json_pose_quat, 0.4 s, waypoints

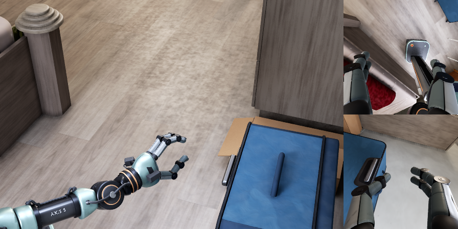R 550 -327 846, 96 27 4, -12 25 96, 43, tips 0 -31 145, 12 29 146, -12 29 146. L 313 326 1155, 0 0 -100, 0 -100 0, 126, tips 0 75 145, 12 -74 147, -12 -74 147. Camera 128 -1213 1706, 33 73 -60, 91 -41 0
{"right": {"position": [0.550, -0.327, 0.846], "rotation": [0.512, 0.337, 0.603, 0.511], "gripper": 0.043, "thumb": [0.000, -0.031, 0.145], "index": [0.012, 0.029, 0.146], "middle": [-0.012, 0.029, 0.146]}, "left": {"position": [0.313, 0.326, 1.155], "rotation": [0.000, -1.000, 0.000, 0.001], "gripper": 0.126, "thumb": [0.000, 0.075, 0.145], "index": [0.012, -0.074, 0.147], "middle": [-0.012, -0.074, 0.147]}}

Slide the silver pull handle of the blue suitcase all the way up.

{"right": {"position": [0.594, -0.305, 0.789], "rotation": [0.600, 0.477, 0.453, 0.454], "index": [0.012, 0.030, 0.146], "middle": [-0.012, 0.030, 0.146]}, "left": {"position": [0.314, 0.327, 1.155], "rotation": [0.000, -1.000, 0.000, 0.000]}}
